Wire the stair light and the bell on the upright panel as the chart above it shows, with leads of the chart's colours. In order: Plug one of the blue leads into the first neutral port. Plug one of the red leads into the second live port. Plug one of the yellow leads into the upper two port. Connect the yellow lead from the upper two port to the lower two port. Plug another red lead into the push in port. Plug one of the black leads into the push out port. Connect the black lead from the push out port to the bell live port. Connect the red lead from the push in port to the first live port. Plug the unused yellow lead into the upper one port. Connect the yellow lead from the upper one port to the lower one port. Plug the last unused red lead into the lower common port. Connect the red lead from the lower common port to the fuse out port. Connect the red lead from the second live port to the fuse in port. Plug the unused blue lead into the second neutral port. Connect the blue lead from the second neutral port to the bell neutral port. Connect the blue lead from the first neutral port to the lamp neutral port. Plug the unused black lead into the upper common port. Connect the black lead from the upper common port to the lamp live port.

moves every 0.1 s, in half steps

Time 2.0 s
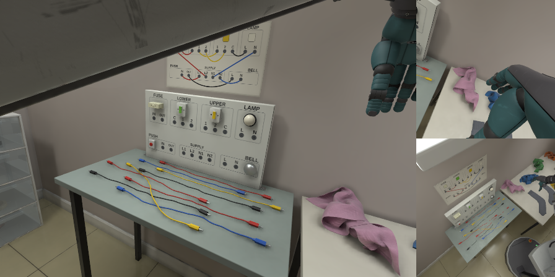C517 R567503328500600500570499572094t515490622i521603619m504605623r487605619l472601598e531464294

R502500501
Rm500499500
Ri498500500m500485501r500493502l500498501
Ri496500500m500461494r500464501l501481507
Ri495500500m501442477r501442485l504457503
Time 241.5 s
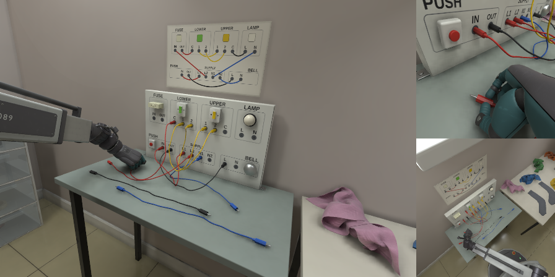C517 R419602457493588547600509498000t518539603i519563604m507532570r492529565l483531557e394549406

Rt501499501i500501500r500500499l500500499
Rt501498501i500502500
Rt500494501i499505501m500500502r500500501l500500502
Rt499491501i499506501m500501508r499500503l500500506
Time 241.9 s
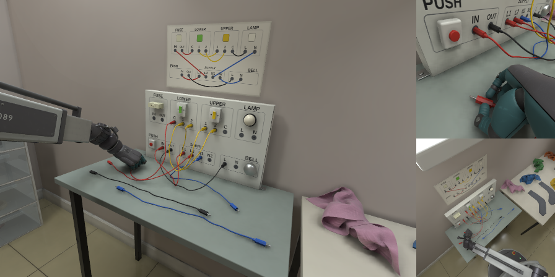C517 R419602457493588547600509498000t519536603i519565604m507532570r493529564l482531557e394549406

Rt499492501i499504501m500502509r499501510l500501510
Rt499494501m500502509l500501506
Rt500497500m499503509r500501505l501500506
Rm500501503r500501503l500500505
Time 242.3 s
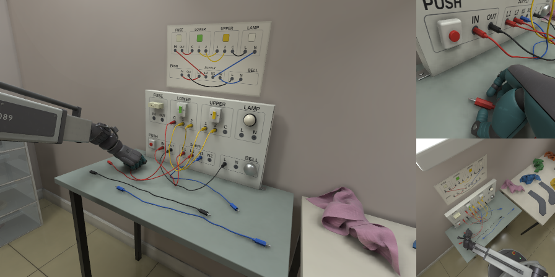C517 R419602457493588547600509498009t518528604i518568605m507534581r492530574l482531565e394549406

R502496499m500501503r500501503
R501488498m500501503r499501503l500502504
R502482491l500501502
R502480485l500501502
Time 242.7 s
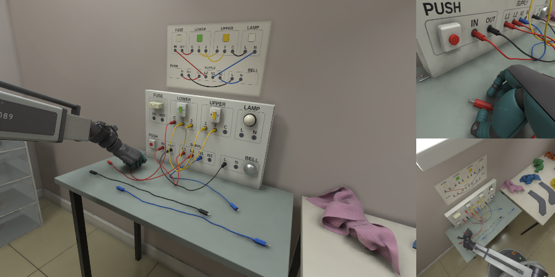C517 R419599456493588547600509499010t518527604i518569605m506536585r491531577l482532570e394547405

R501484481m500501502
R500488479
R499494484
R502498493
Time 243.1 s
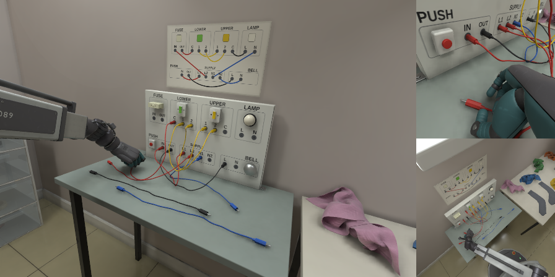C517 R419597452493588547600509498011t518527604i518569605m506536587r491531578l481532570e393544401

hold
hold
hold
R502504508500496500500
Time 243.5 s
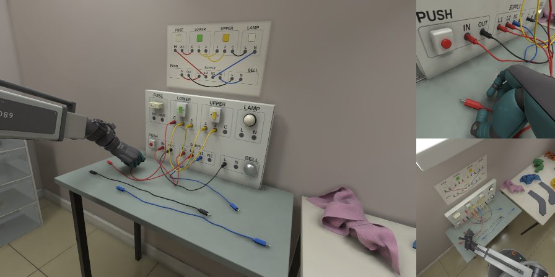C517 R419597452493588547600509499011t518527604i518569605m506537587r491531578l481532570e393544401

R502508516500492500500t500503499i500497499m500499499r500500499l501500500
R504516520501492502500t500501500i500499500m499500500r501500500l501501501
R503522518501494502500t500501500i500499500
R503522512500496500500t500504499i501496499m500499498r500499498l501500499
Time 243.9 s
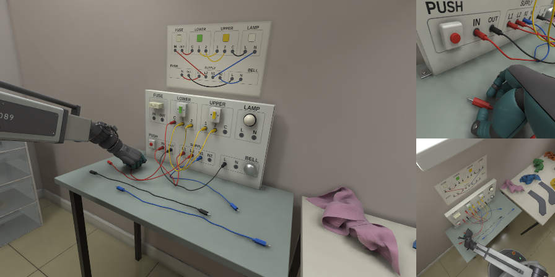C517 R419601456490588547600509504009t518529604i518568605m506536586r492531578l482532570e395547404

R502518506t500499500i500499500m501500500r499500500l500500501
R502514501t500502499i500496499m500500499r499500498l500500499
R502510501t500499501i500500501m500501501r500500501l500500501
R502510499t500503501i500497501
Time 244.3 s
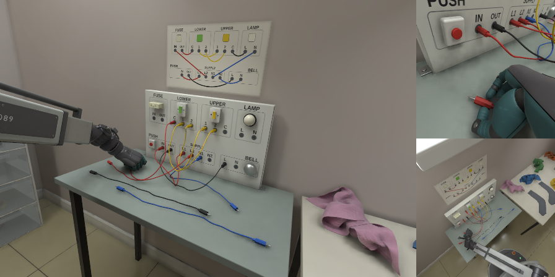C517 R420603456490588547600508505005t518530603i519563603m506536586r491531578l481532570e395550405

R500510500t500503501i500497502
Rt500504500m500500501
Rt500504500i500497501
Rt499504500i500497501r500500499
Rt499500500i499500501
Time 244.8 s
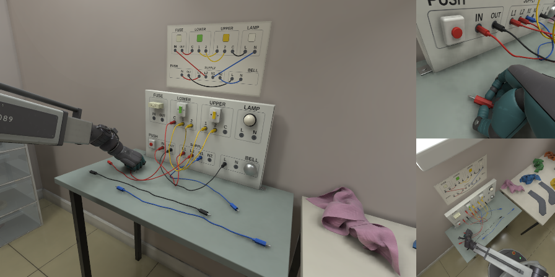C517 R419603456490588547600509505000t518534604i519558603m506536587r491531579l482532571e395550405

Rt499504498i500497499m500499498r500500497l501500498
Rt500507497i501494498m500498496r500499496l502499496
Rt500509496i501493497m500498496r500499496
Rm500498496r500499496l502499496
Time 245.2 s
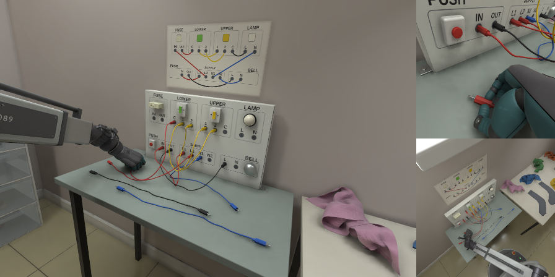C517 R419603456490588547600509505000t518535603i519558602m506535584r492531576l483531567e395550405

Rm500498496r500499496l502500496
Rm500498496r500499496l501500496
Rm500499496r500499496l501499496
R502502499m500499496r500499496l501499496
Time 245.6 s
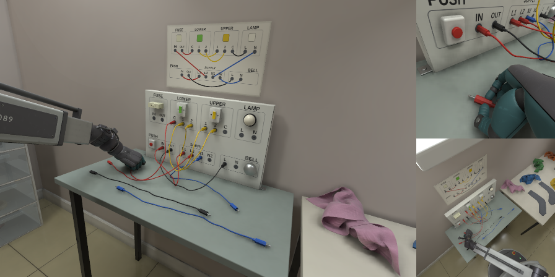C517 R419603456490588547600509505000t518536603i519558602m507533579r492530572l483531562e395550405

R502494499m500499496r500499496
R502488499500500500500m500499496r500499496
R502482499t500505496m500499496r500499496l500501499
R504472499501502498500t500503498i501495497m500500496r500500496l500501499
